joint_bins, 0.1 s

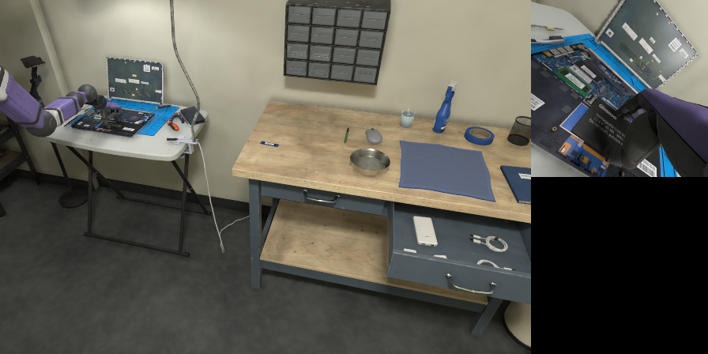R joints -11 25 65 17 -53 -4, 624 81 104, 0 -4 -100, 100 -5 0, 58, tips 14 11 123, 23 83 124, 6 85 123, -8 28 66, -17 31 57. Torso joints 271. Base. Camera -799 -1037 1042, 77 19 -61, 25 -97 0

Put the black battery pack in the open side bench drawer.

127 128 134 131 122 125 117 128 128 128 128 128 128 128 128 128 128 128 127 128 128 128 128 128 128 128
